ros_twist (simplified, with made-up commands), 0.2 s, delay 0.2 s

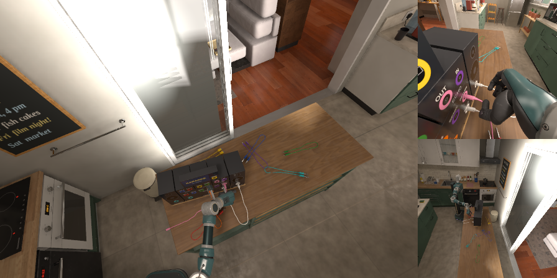R 599 -661 1028, 53 5 -85, 8 -100 -1, 13, tips 17 27 106, 17 67 107, 7 44 74, -10 39 64, -21 39 59. Base. Camera 252 -690 2213, 53 8 -84, -8 -99 -14

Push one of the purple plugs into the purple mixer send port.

twist: {linear: {x: -0.005, y: 0.001, z: 0.029}, angular: {x: 0.00, y: 0.00, z: 0.00}}
gripper: {position: 0.023}
thumb: {thumb_x: -0.005, thumb_y: -0.044, thumb_z: 0.005}
index: {index_x: -0.005, index_y: 0.037, index_z: 0.000}
middle: {middle_x: 0.000, middle_y: 0.000, middle_z: 0.000}
ring: {ring_x: 0.000, ring_y: 0.000, ring_z: 0.000}
little: {little_x: 0.000, little_y: 0.000, little_z: 0.000}
cmd_vel: {linear: {x: 0.000, y: 0.000}, angular: {z: 0.00}}
